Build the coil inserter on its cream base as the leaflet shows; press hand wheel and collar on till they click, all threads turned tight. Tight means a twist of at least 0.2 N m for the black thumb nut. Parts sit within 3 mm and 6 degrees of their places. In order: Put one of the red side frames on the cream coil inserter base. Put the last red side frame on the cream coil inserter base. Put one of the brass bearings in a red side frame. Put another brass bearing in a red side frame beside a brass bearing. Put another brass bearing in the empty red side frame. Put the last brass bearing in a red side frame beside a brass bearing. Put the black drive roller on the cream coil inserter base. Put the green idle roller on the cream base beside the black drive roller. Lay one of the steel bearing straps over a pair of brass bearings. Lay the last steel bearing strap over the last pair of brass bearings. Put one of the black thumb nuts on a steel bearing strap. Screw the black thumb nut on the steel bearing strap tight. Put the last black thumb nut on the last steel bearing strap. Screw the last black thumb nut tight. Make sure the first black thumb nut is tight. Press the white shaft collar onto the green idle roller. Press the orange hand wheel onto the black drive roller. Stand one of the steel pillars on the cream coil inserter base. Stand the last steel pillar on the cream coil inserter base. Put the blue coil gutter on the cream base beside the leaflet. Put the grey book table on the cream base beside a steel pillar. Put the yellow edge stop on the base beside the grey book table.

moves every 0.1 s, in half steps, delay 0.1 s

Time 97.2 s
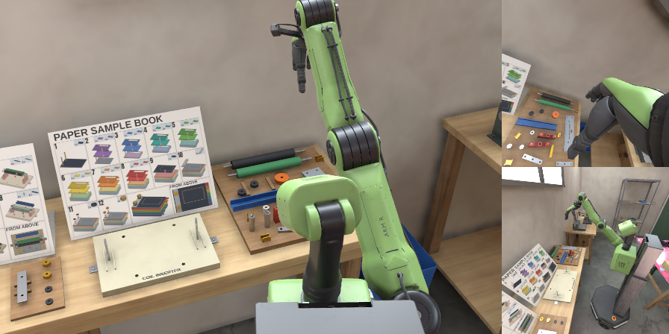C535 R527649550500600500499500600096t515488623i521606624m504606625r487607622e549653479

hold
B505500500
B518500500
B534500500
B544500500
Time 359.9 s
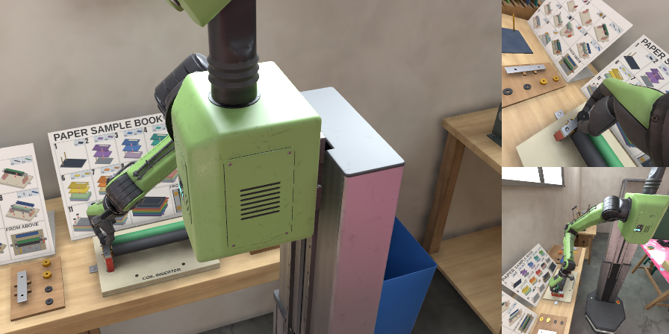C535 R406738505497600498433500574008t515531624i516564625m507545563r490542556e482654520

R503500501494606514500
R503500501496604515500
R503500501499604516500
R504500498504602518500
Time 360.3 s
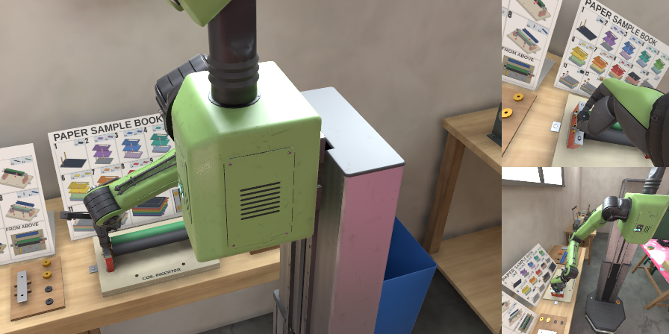C535 R406738504485599500502500600008t515531624i516564625m507545563r490543555e479668508

R503500496507588514500
R501500497508568512500
R500500500505540506500
hold
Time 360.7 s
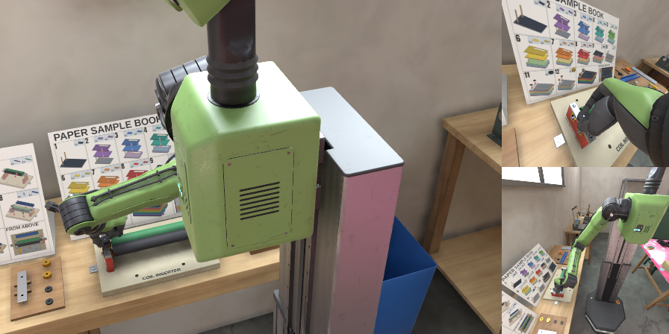C535 R406738504479597515556500583008t515531624i516564625m507545563r490543555e471677497

R501500502
hold
hold
hold
R499502507500490500500t502508498i501492498
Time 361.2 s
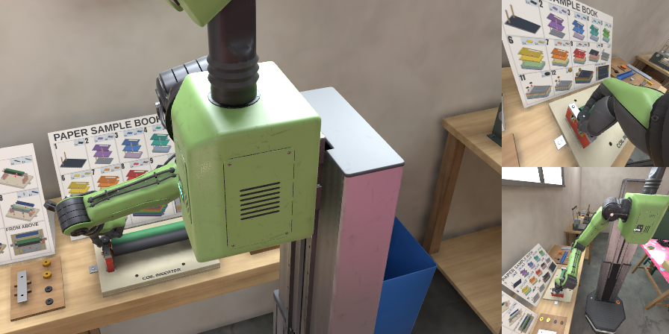C535 R406738504479596516558499581008t515531624i516564625m507545563r490543555e470678496

R497504512498476496500t500499500i500499500
R493504523497452493500t500499500i500502500
R490506529497428490500t500499500i500504500
R491506527498416486500t501499499i500505500
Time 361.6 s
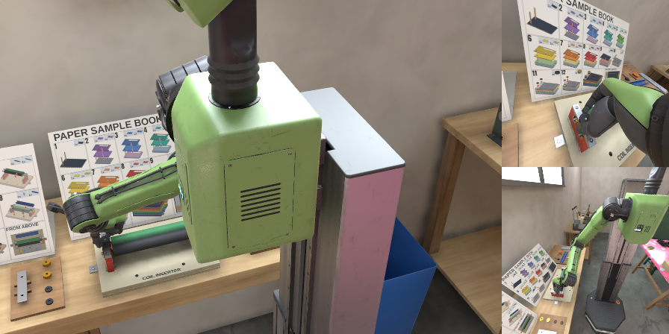C535 R405738506479597509537499593014t514525625i516564625m507545563r490543555e472675499

R495504518501414484500t501496499i500508500m500499503r500499502
R501500506503412483500t499488499i500516501m500499506r500499505
R505498497503412483500t497483499i499518501m500500507r500499506
R510498489506412484500t495483499m500500506r500499505
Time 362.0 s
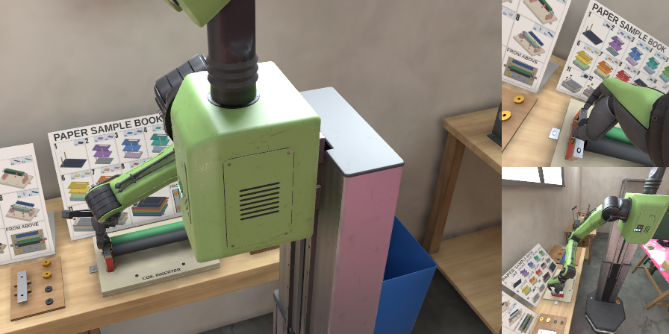C535 R403739508488599499478498597032t519514624i516578626m507543567r490542559e479666510

R516496481506414484500t493487499m500500505r500499505
R517494474506420486500t497496499m500500504r500498504
R516494473506432488500t500504500r500499503
R517498476503458492500t501506501
